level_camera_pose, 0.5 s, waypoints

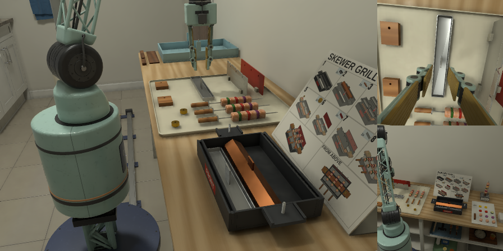R 42 358 1283, 0 100 -3, 99 0 13, 40. Base. Camera 482, -1 45 89, 100 3 0
R511590571500600497599500513040 B500500500

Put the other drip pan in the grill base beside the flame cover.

R510594573500600500598500518040
